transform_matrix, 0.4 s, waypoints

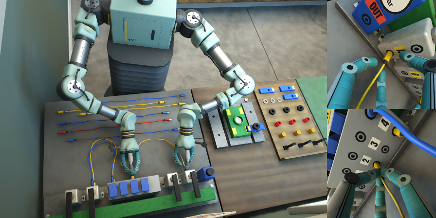R 670 16 41, 94 20 -29, -28 -6 -96, 1, tips 0 -10 146, 6 2 149, -8 1 149. L 618 255 42, 78 8 -62, 61 6 79, 38, tips 0 46 147, 15 -9 147, -15 -9 147. Base. Camera 870 22 1134, -43 10 -90, -4 99 13
right matrix: 0.209 -0.282 0.936 0.670 -0.978 -0.061 0.200 0.016 0.001 -0.957 -0.289 0.041; gripper: 0.001; thumb: 0.000 -0.010 0.146; index: 0.006 0.002 0.149; middle: -0.008 0.001 0.149
left matrix: -0.097 0.612 0.785 0.618 0.995 0.061 0.076 0.255 -0.001 0.788 -0.615 0.042; gripper: 0.038; thumb: 0.000 0.046 0.147; index: 0.015 -0.009 0.147; middle: -0.015 -0.009 0.147
base: 0.000 0.000 0.000

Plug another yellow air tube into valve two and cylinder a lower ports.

right matrix: 0.210 -0.284 0.936 0.669 -0.978 -0.061 0.201 0.016 0.001 -0.957 -0.290 0.041; gripper: 0.013; thumb: 0.000 -0.019 0.144; index: 0.011 0.006 0.148; middle: -0.012 0.007 0.148
left matrix: -0.097 0.612 0.785 0.618 0.995 0.061 0.076 0.255 -0.001 0.789 -0.615 0.043; gripper: 0.039; thumb: 0.000 0.048 0.146; middle: -0.015 -0.008 0.147
